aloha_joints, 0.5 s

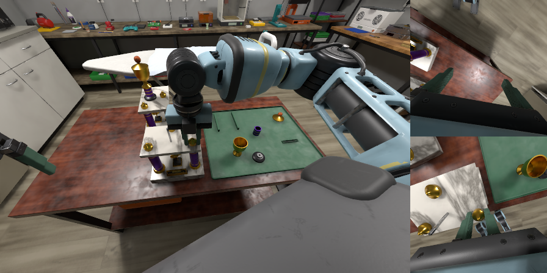R joints 127 33 -88 110 96 -93 -80, 465 -114 181, -1 1 -100, -39 -92 0, 26. L joints 129 54 -79 110 -80 104 -122, 476 265 246, 0 0 -100, 0 100 0, 110. Torso joints 332. Base. Head -26 49. Camera 208 -34 509, 59 -29 -76, -44 -90 0
[2.245, 0.934, -1.375, 1.927, -1.403, 1.815, -2.122, 1.00, 2.209, 0.577, -1.528, 1.925, 1.669, -1.624, -1.390, 0.24, 0.332, 0.000, 0.000, 0.000, -0.451, 0.859]

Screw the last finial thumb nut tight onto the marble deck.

[2.241, 0.933, -1.378, 1.926, -1.407, 1.811, -2.123, 1.00, 2.235, 0.579, -1.569, 1.919, 1.683, -1.596, -0.354, 0.18, 0.334, 0.000, 0.000, 0.000, -0.451, 0.859]
